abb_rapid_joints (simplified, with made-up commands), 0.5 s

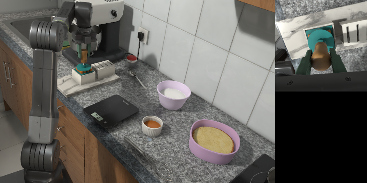R joints -57 29 55 0 96 -35, 402 413 167, 0 0 -100, 100 3 0, 34. Torso joints 335. Base. Camera -104 -773 808, 49 68 -55, 84 -53 11
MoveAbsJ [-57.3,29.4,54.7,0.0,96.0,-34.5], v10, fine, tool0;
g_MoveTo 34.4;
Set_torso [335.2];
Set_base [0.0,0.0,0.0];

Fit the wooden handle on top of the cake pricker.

MoveAbsJ [-57.3,29.5,56.0,0.0,94.6,-34.5], v20, fine, tool0;
g_MoveTo 25.0;
Set_base [-0.1,-0.1,0.0];
